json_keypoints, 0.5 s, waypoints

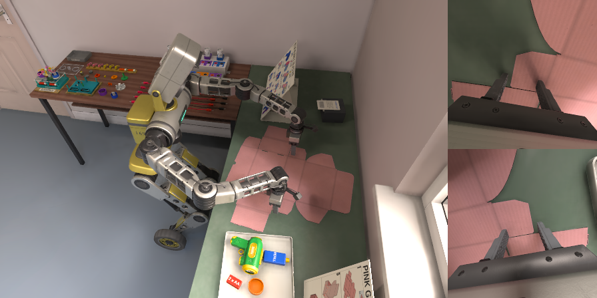R 565 -227 789, 7 3 -100, -16 -99 -4, 60. L 622 120 775, 5 -5 -100, -16 -99 5, 60. Base. Camera 529 -945 1942, -17 64 -75, 98 20 -5
{"right": {"points": [556.9, -231.0, 908.2, 571.4, -187.4, 790.3, 558.5, -266.7, 786.8]}, "left": {"points": [615.3, 126.5, 894.9, 615.6, 80.7, 777.1, 628.0, 159.2, 773.4]}, "base": [0.0, 0.0, 0.000]}

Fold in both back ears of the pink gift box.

{"right": {"points": [556.3, -231.3, 891.0, 571.5, -187.6, 773.2, 558.4, -266.9, 769.5]}, "left": {"points": [614.7, 126.2, 891.0, 615.3, 80.5, 773.2, 627.7, 159.0, 769.6]}, "base": [-0.1, 0.0, 0.000]}
